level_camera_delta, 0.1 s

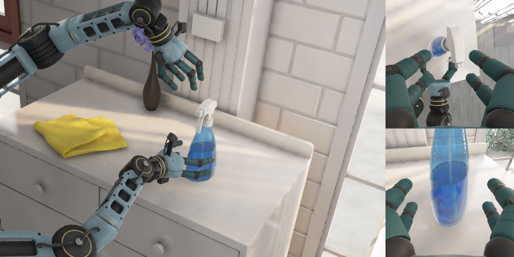R 70 779 1183, 64 22 73, 75 0 -66, 97, tips 19 -56 131, 19 57 131, -19 57 131, -19 -57 131. L 36 556 1201, 51 85 13, 73 -35 -58, 48, tips 19 32 131, 19 -32 131, -19 -32 131, -19 32 131. Camera 862, 5 50 86, 100 -9 0

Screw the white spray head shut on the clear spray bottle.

R468490462500500500501t500500501i500501500m500500500r500500500 L495498499500500501501i500500500m500500500r500501500
